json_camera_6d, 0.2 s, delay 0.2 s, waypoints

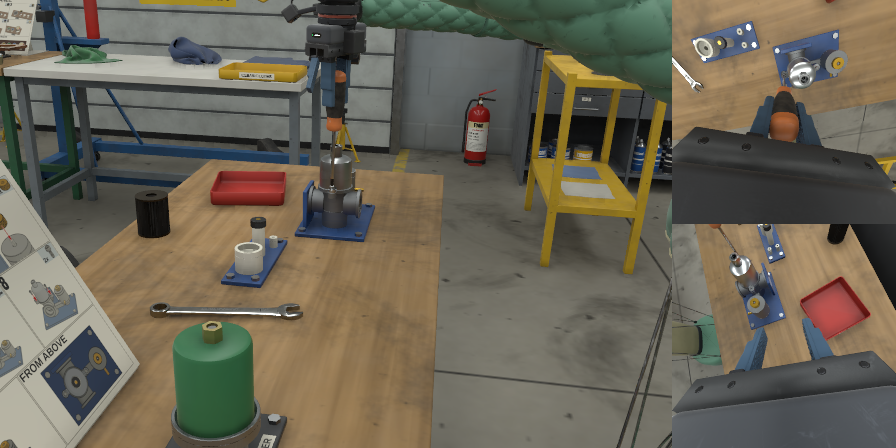R -24 -286 1406, -21 92 -32, -96 -12 26, 50. L -1 -215 1146, -3 93 36, 58 -28 77, 29. Camera 467, 2 -93 -36
{"right": {"position": [-0.024, -0.286, 1.406], "rotation": [-0.203, -0.362, -0.910, -0.957, -0.123, 0.262], "gripper": 0.050}, "left": {"position": [-0.001, -0.215, 1.146], "rotation": [-0.817, -0.232, 0.529, 0.576, -0.282, 0.767], "gripper": 0.029}}

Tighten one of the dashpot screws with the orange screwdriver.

{"right": {"position": [-0.024, -0.286, 1.406], "rotation": [-0.199, -0.361, -0.911, -0.958, -0.125, 0.259], "gripper": 0.050}, "left": {"position": [-0.003, -0.213, 1.145], "rotation": [-0.025, -0.356, 0.934, 0.999, 0.010, 0.030], "gripper": 0.000}}
